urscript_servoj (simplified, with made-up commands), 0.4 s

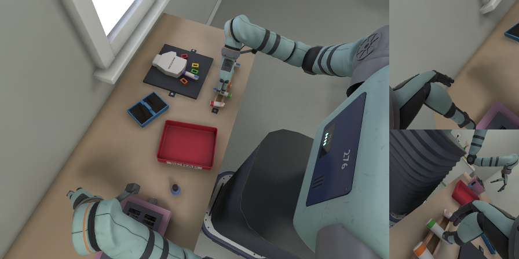R joints 12 41 -4 105 119 -117 -32, 360 -274 865, 0 0 -100, -9 100 0, 24, tips 13 21 104, 17 58 105, 3 57 105. L joints 24 12 8 115 53 -123 46, 490 269 950, -1 0 -100, -100 0 1, 81, tips 13 10 103, 18 -89 104, 3 -90 105. Torso joints 292. Base. Camera 268 227 1513, 15 -40 -90, -90 -44 5
right: servoj([0.2086, 0.7143, -0.0721, 1.8299, 2.0784, -2.0491, -0.5583])
right: rq_move(180)
right: set_thumb([0.013, 0.021, 0.104])
right: set_index([0.017, 0.058, 0.105])
right: set_middle([0.003, 0.057, 0.105])
left: servoj([0.4273, 0.2141, 0.1383, 2.0138, 0.9257, -2.1381, 0.8084])
left: rq_move(0)
left: set_thumb([0.013, 0.010, 0.103])
left: set_index([0.018, -0.089, 0.104])
left: set_middle([0.003, -0.090, 0.105])
set_torso([0.292])
set_base([0.000, 0.000, 0.0000])

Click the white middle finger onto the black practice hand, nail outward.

right: servoj([0.1901, 0.6410, -0.0569, 1.7532, 2.0022, -2.0559, -0.6479])
right: rq_move(179)
